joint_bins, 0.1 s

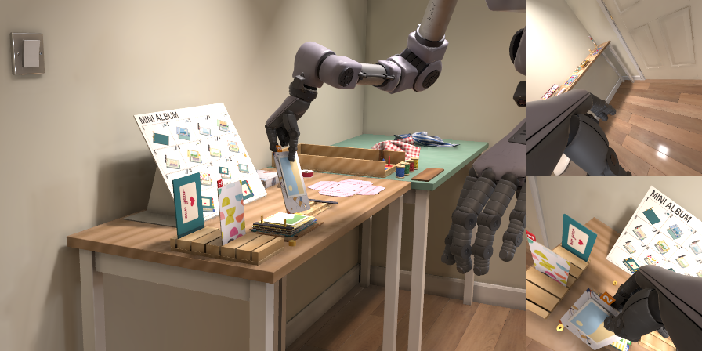R joints -22 36 121 14 -85 78, 333 -427 186, -8 27 -96, 51 -81 -27, 0, tips 15 39 124, 21 55 126, 5 54 125, -12 43 56, -28 39 51. L joints 22 23 85 23 -71 -2, 592 425 239, 0 0 -100, -100 0 0, 96, tips 15 12 123, 26 -105 124, 5 -106 125, -16 -106 122, -40 -102 103. Torso joints 770. Base. Camera 1124 892 439, -47 -86 -19, -88 48 1

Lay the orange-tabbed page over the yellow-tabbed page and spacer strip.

119 151 119 166 148 142 0 128 128 128 128 128 128 128 128 128 128 128 128 128 128 128 128 128 128 128 128 128 255 128 128 128 128 128 128 128 128 128 128 128 128 128 128 128 128 128 128 128
